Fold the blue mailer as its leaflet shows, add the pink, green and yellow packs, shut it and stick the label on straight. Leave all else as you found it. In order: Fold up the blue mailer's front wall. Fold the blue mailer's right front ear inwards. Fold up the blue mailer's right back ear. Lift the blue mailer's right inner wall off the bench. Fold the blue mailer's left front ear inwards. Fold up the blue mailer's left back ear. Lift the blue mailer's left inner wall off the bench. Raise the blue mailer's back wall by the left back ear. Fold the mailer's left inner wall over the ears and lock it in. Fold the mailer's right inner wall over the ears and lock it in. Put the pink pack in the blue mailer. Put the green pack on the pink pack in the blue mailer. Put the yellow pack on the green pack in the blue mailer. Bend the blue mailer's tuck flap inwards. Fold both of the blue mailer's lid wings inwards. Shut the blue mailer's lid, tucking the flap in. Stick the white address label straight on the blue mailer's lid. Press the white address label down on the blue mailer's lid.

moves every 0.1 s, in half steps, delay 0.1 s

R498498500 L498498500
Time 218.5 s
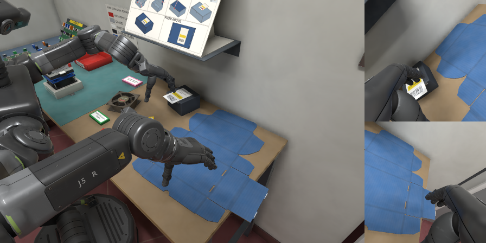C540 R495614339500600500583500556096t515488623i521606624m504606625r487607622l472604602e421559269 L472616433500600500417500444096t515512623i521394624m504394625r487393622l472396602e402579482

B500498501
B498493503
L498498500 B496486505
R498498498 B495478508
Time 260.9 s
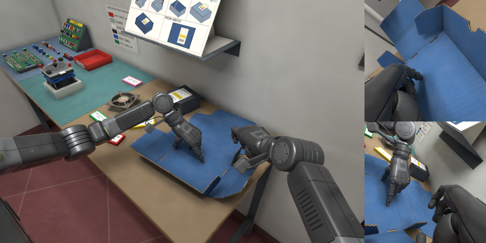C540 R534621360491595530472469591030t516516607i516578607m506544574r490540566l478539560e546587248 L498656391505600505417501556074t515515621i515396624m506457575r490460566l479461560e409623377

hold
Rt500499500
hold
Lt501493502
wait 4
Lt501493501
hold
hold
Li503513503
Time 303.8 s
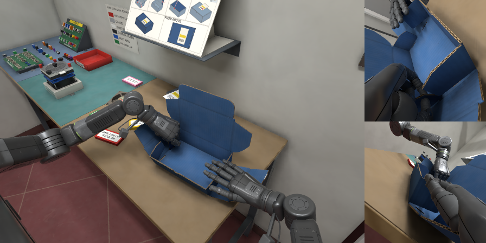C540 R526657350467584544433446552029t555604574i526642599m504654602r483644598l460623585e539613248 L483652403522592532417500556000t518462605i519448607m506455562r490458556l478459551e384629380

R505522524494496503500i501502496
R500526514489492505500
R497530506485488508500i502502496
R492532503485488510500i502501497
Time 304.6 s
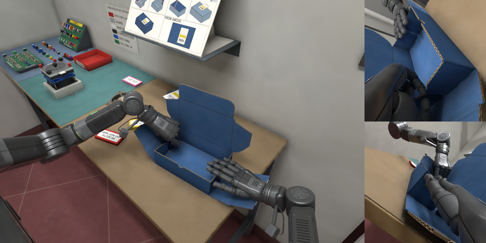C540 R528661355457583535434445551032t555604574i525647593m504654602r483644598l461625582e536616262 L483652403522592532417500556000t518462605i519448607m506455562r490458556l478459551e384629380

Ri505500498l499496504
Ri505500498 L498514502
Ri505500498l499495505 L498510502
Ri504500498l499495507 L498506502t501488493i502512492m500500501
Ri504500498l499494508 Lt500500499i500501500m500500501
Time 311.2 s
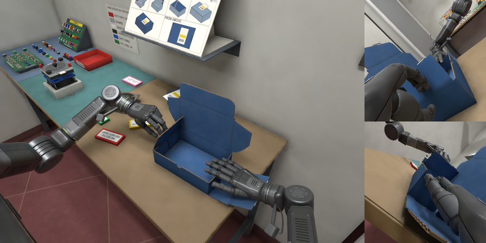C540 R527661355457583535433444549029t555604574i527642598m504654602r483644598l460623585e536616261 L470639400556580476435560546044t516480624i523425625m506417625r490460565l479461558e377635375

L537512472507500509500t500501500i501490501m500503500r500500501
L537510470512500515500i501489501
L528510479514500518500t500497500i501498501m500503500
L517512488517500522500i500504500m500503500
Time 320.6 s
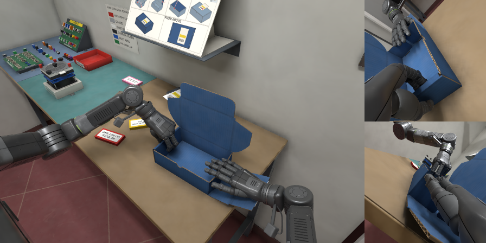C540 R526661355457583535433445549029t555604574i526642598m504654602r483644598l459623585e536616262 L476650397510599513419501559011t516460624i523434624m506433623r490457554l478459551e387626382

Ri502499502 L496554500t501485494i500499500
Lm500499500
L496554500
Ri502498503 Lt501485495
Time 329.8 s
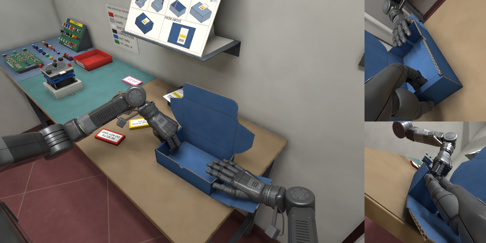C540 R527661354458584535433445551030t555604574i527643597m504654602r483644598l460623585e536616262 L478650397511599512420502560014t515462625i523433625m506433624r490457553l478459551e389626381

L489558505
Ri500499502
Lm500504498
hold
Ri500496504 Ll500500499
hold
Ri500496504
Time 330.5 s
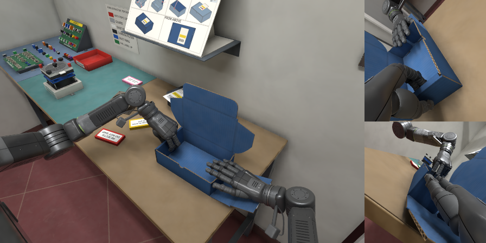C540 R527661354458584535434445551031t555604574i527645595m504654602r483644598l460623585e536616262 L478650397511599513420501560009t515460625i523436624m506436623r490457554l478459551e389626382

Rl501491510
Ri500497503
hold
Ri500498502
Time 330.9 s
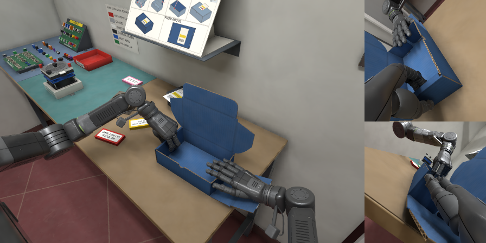C540 R527661354458584535433446551029t555604574i526642598m504654602r483644598l460625583e536616262 L478650397511599513420501560009t515460625i523436624m506436623r490457554l478459551e389626382

Ri500499501
Rl501488512
Ri501500501 L488562503
L488566503
L488570503
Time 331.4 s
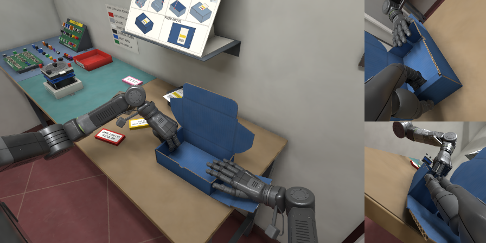C540 R527661354458584535433445551030t555604574i526643597m504654602r483644598l460623585e536616262 L478650397511599513420501560009t516460625i523436624m506436623r490457554l478459551e389626382

L488574503
R503504506500500500500 L503504506498500500500
hold
Rl502491509
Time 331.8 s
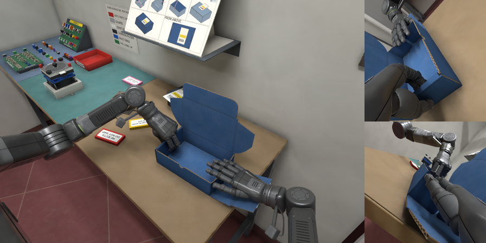C540 R528661354458583537433444549030t555604574i527643598m504654602r483644598l460621588e536616261 L478650397511598514420501561009t516459625i523435624m506435623r490456555l478459551e388626382

Rl501491508 L500506500496498500500m500506498
Rl500494505
Ri500501498l500495504 L500506500i499506498
Rl500497503
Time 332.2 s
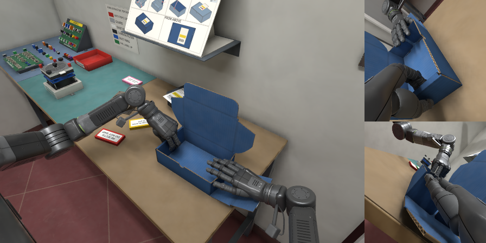C540 R528660355458583538433444549029t555604574i527642599m504654602r483644598l461618590e536616260 L478650398512598514420501560009t516458625i523435624m506435624r490456555l478459551e388626382

R498512498492500501500l500495505 Lt502475489i499505498m499506498
R499520494488502501500l500496504 L500510498493498507500t501478491i500504499m500504499
R503532488482504502500i499501500 L500516498489498511500t501480492i500503499m500503499
R505536487482504500500i499499501l500495504 L500522498489498511500t501482493i500502500
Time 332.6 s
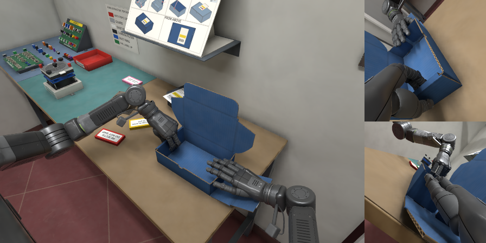C540 R528661354458583536434445551030t556604574i527643597m504654602r483644598l461621588e536616261 L478650398511599513420501560009t515459625i523435624m506435624r490456555l478459550e388625382

R503534490i499499501l500496504 L500532498t502482493i500501500m500502499
L500542500t503483493
Ri502498502l499493508 L498554500t502483494m500501500
Ri502499502 L498566500i500499500m499500500
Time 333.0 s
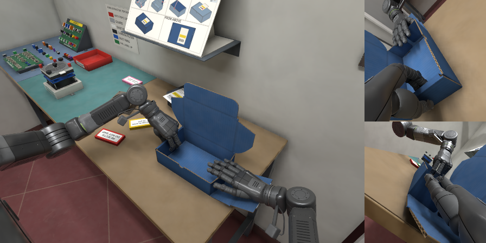C540 R528662353459584534434447553031t556604574i525645595m504654602r483644598l461625582e536616261 L479650397510599511420501560010t515460625i523435624m506435623r490457554l478459550e390625382

Ri503499502 L496576500i500499500m500499500
Rl499491510 L494582501
R505504505500500500500i503497504l499490511 L505504505498500502500t501482493
Ri503496505
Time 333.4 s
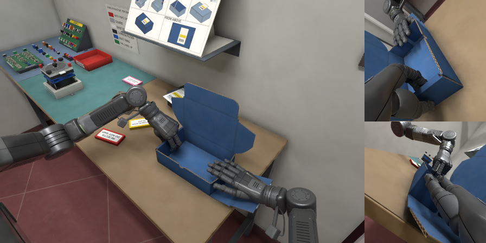C540 R528662353458584534435446553031t556604574i526646593m504654602r483644598l460626582e536616261 L479650397512598513420502560012t515462626i523434624m506434623r490457553l478459550e390625381

Ri503495506l499489511
Lt501484494m500501500
Ri500497503l498492507
hold
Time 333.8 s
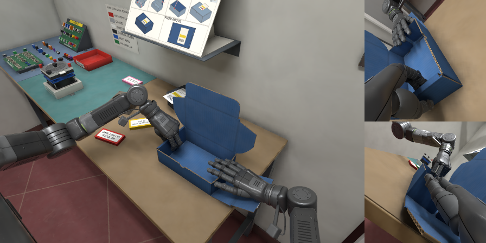C540 R529660354458583536434445551029t556604574i529642598m504654602r483644598l460620588e536616260 L480650398512598513420501560011t515459625i523434624m506434624r490456555l478459550e390625382

Ri499499501
Rl499495505
R502518496492502501500 L500506498496500502500t501491497
R503528494488504499500i499500500l499496504 L502506496493500507500t500498500m500501500
R503536492486506500500i499501500l500497504 L501506494489502509500t500501500i500499500m500499500
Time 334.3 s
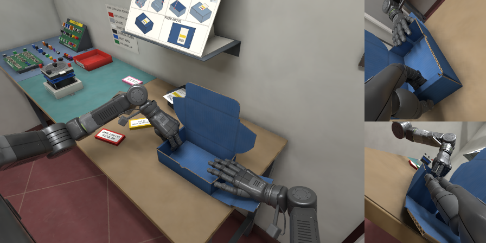C540 R529661354458584536434445552029t556604574i527642599m504654602r483644598l460621587e536616260 L480650398511599513420501560011t515459625i523434624m506434624r490456555l478459550e390625382

R503534494l500496505 L501506494488502503500t500501500i500498500m500498500
Ri501499501l499494507 L502504498490500497500t501501499i500497500m500497500
Ri501496505l498491509 L500504500489500491500t501500499m500497500
Rl497491510 L500502502489500489500t502499499m500499500
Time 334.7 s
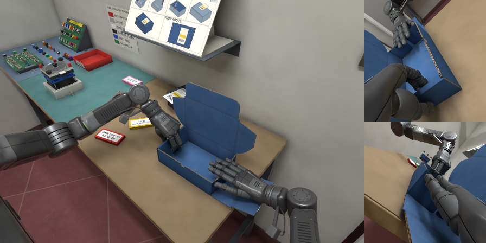C540 R529661354459584536435446554032t556604574i526647593m504654602r483644598l462626582e536616260 L480650397509599508421503561016t514463626i523432624m506432624r490457556l478459550e391624382

R501534494i501494506l496489510 L498502504491500489500r500499500
R501534494i502494506l496491508 L498502504491498491500
Ri502494506l496489510 Lt502497499
Ri502494506l496492507 Lt502496499r500500499
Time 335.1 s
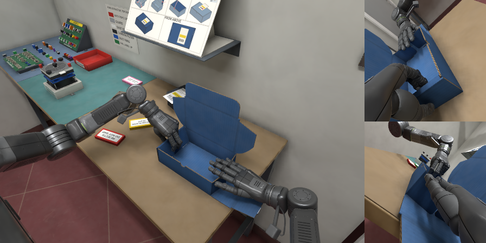C540 R529661354459583537436445553030t556604574i526644597m504654602r483644598l462624584e536616260 L480649397517599501421513561021t514466625i523430624m506430624r490456556l478459550e390626381

Ri502498501l495489509
Ri502499500l496493505 Lt501492497m500501500r500504509l501502509
Ri502499500l496493505 Lt502484494i500504500m500505499r500504507l501502507
Ri502498500l496493504 Lt502477491i499508499m500509498r500502504l501501503
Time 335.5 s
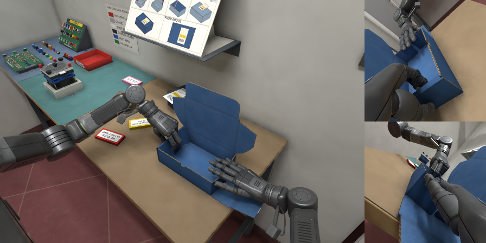C540 R529660354459583537436445553030t556604574i526643597m504654602r483644598l461623586e536616260 L480649397518598500421514560020t515465625i523430624m506430624r490457557l478459552e390627381

Ri502494505 Li499509498m499510497r500499498l501499498
Ri502495503l497496503 Lt502480492
Rl497493508 Lt502479492l500499498
Ri502501498l497492509 L504504500498500500500r499499497l500500498
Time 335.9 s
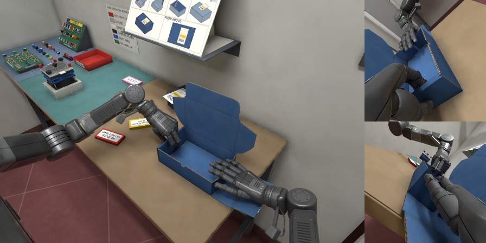C540 R529662354459584536435446554029t556604574i527642597m504654602r483644598l460624582e536617260 L479649397518598500421514560010t515460623i523436624m506435623r490458560l479460555e389627381

Ri502502497 Ll500500498
Ri501499502l497490511 Ll500499498
Ri501497504l497489512 Li500504499r500500498l500499498
Ri500497505
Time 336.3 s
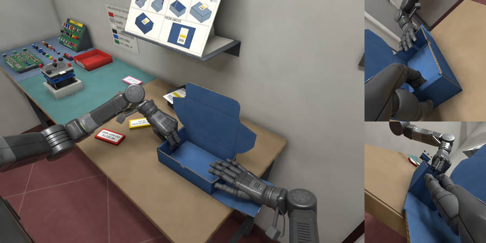C540 R529662354460584536435446554030t556604574i528644593m504654602r483644598l459625580e536617260 L479649397518598500422514560009t515460624i523436624m506435623r489456558l479459552e389626381

Ri500497504l497489512
Ri500501501l498489512
Ri500499502l498488512 Lr500501498
Rl498489511
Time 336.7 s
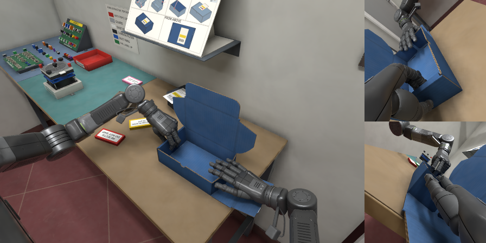C540 R529662354460584536435446553030t556604574i527644596m504654602r483644598l459625582e536617260 L479649397518598500422514560009t515460624i523436624m506435623r490456557l478459551e389626381

Ri500495506l498489511 Lt501481491
Rl498489511 L508508497
Ri500496505 L508512497t501481492
Rl499489511 L509516495500500502500
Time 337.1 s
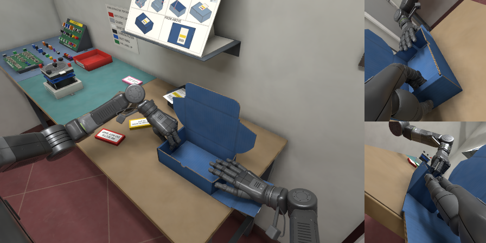C540 R529662354459584537435445553030t556604574i526643597m504654602r483644598l459624584e536617260 L479649397518598501422514560009t515460624i523436624m506436623r490457556l478459551e389626381

Ri501497504l499488511 L509520495503500506500m500504499
Rl499488511 L509524495505500509500
Rl499488511 L509528495506500513500t502479491
Ri502497503 L509530495506500515500
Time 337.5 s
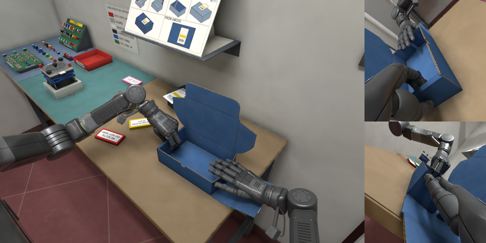C540 R529661354459584537435445553030t556604574i526644597m504654602r483644598l459622586e536617260 L480649397515599504421510561009t515460624i523436623m506436623r490457555l478459551e390626381

Ri502498502 L509534495508500515500
Ri502498502 L507538495508500515500
Ri502498502l499489511 L507540495506500517500
Rl500489511 L506540497504500514500
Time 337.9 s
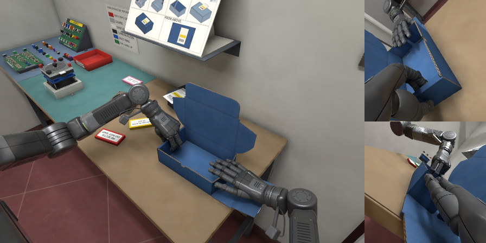C540 R529661354459584537435445553030t556604574i526643597m504654602r483644598l459622585e536617260 L480650397508599511421500561009t516460624i523437623m506436623r490457554l478459551e392624382

Ri502498502l500489511
Ri502499502
hold
Ri502498502l500488512
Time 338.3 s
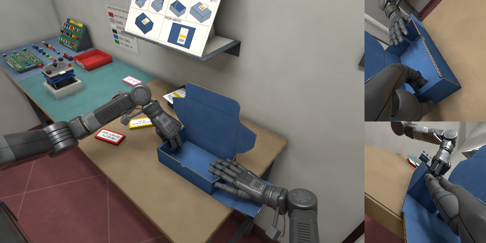C540 R529661354459584537436445553030t556604574i527644596m504654602r483644598l459623585e536617260 L480650397506599513421497561009t516461624i523437623m506436623r490457553l478459551e393623382

Rl500488511 Lt502482493m500503499
L504530498495500505500t501492498i500501500m500501500r500500501
Rl500488511 L504522498492500501500t500501500i500499500m500499500r500500501
Ri501499501l500488511 L504514498490500499500
L502506500492500499500t500500499i500497500m500497500
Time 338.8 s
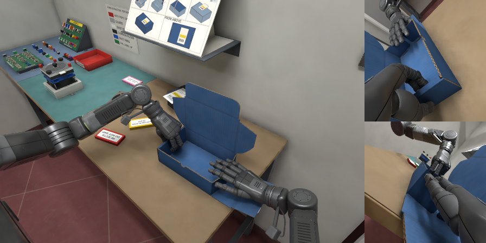C540 R529661354459584537435445553030t556604574i528643597m504654602r483644598l460623585e536617260 L480650397507599511421498561013t515464625i523436623m506436623r490457553l478459551e393624382

L500500500t500499499i500497500m500497500r500500501
L500498502496500500500t500502499i500495500m500495500
Ri500499502 L502494502496500498500t500513499i500491501m500492501r500502506l501502503
L502490502t500516500i501492502m500493502r500502505l501502505
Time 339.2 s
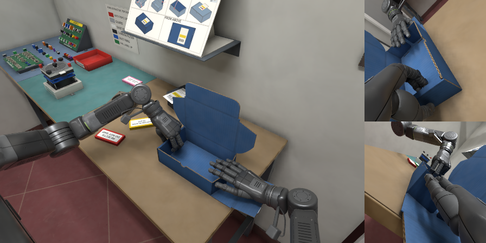C540 R530661354460584537435445553030t556604574i528643597m504654602r483644598l461623585e536617260 L480650397507599509421500561020t515467624i523432623m506432623r490457554l478459551e393624382

Ri500499501 L500492502498500498500t500512500i501494502m500495502r500502508l500501504
Ri500498502 L500496502t500504500i501496501m501497502r500501503l500500502
Lm501498501r500500502l500500502
Ri500499502 Li500499500r500500502
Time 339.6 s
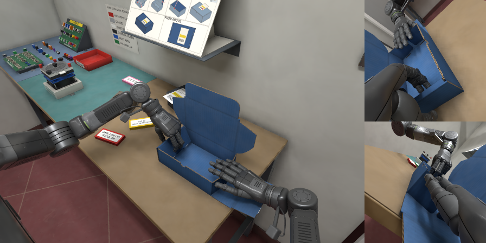C540 R529661354460584537435445553030t556604574i527643597m504654602r483644598l461623585e536617260 L480648397508599507421502561041t515480624i524423626m506424625r490460562l478460556e393624382

Li500501500
Lr500500502l501500502
Ri500498503l498488511 Lr500500502
Lr500500502
Ri500497504 Lm499501500r500500502l500500502
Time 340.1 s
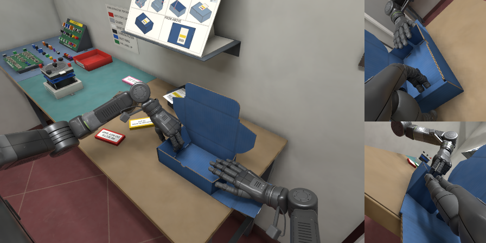C540 R529661354459584537435445553031t556604574i527646594m504654602r483644598l461622586e536616260 L480648397508599507421502561041t515479624i524423626m507423626r490459564l479461558e393624382

Li499501500
Ri500496504l498489511 L500504504
Lm500501500
Rl499489511
Ri501496503 Lm500501500
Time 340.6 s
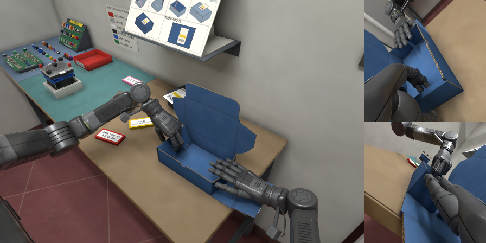C540 R529662354460584537435445553030t556604574i526643597m504654602r483644598l460624583e536617260 L480648397508599507421502561041t515479624i523423626m506424626r490459566l479461560e393624382

Ri501496504
R498520496i501496504 Lt500497501
R498500496488502499500i500497503 L502504504502500502500
R500476496490504497500i500498502l499487513 L502504504504500502500
R501452494493506495500l499487511e519468472 L502506502t500495500
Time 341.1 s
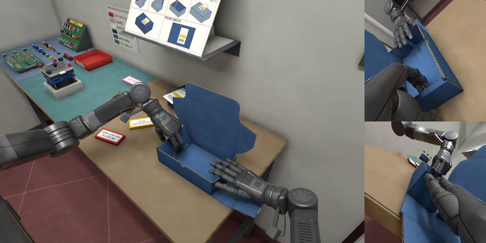C540 R529661354460584537435446553028t556604574i527639600m504654602r483644598l460622586e536616259 L481649397508599508421502561039t515477625i523424626m506424626r490459566l479461560e393624382

R511434489495506493500t502500500i500502498l499491507 L500506500502500502500t500496499i500503500m500503499l500500499
R527424477492506487500t500501500i500503498 L498506500t500494498i500504499m500504499r500500499l500500498
R542426463486504480500i500503497l502508494 L496508500t500494498i500505499m500505499r500500498l500500497
R553432454481504474500i500503498l502510491 L494510501t500496499
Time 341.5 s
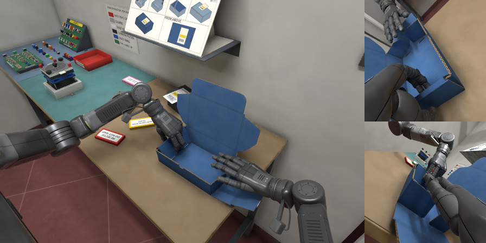C540 R532650352466587535434451557028t557604574i527640600m504654602r483644598l459610597e540609253 L481649397508599510421500561032t515472624i523425625m506425625r490460564l478461559e393623382

R557436451479504472500t501499500i500502498l502509492 L494512501i500503500r500500499l501500498
R561440451478504470500t500500501l500505495e517436474 L494514501m500502500
R561438451478504470500l499504496e515436476 L494518501t500497500i500502500m500503500
R561440451478504470500 L494520501t500495499i500503500r499500500l500499499
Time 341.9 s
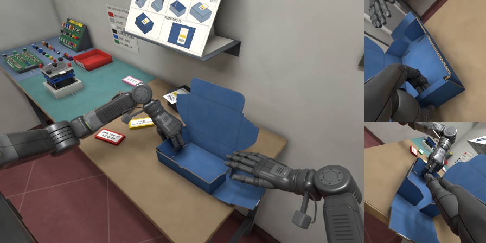C540 R545638342484596524429472564030t556604574i527643597m504654602r483644598l461620588e544597246 L481650398508599510421500561026t515470623i523428625m506429625r490459561l479461556e393623382

R551448458481504476500 L494522499t501493499i500504500m500503500
R529468474488502485500 L494522499t501491498m500504499r500500501l500499499
L496522498t501490497i500504499m500504499r500500501
Lt501488497i500504499m500504499l501500499
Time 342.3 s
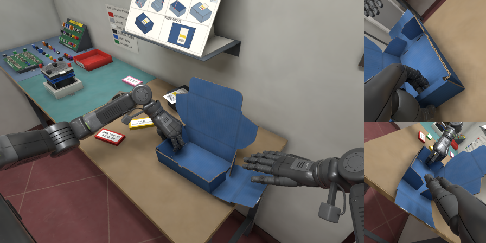C540 R555629334500599513428491568030t556604575i527643597m504654602r483644598l460623586e546589243 L481650398508599511421500561023t515469623i523431625m506431625r489458559l478460555e393624382

Li499505499m500505499r500500501
Lt501487497i499505499m500505499l500500499
Lt501486496i499505499m500505499r500500501l500500499
Lt501484495i500505499m500505499r500500501
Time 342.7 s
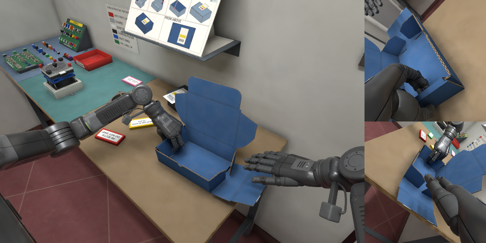C540 R555629334501599513427492568030t556604575i527643597m504654602r483644598l460623586e546589243 L481651398508599511421500561019t515468623i523434624m506434624r490457557l478459554e393624382

Lt502482494i500505499m500505498l501499499
Lt502481494i500505499m500505498r500501501
R496496498 Lt502480493i499505499m499505498r500501500l500499498
Lt502479493i499505499
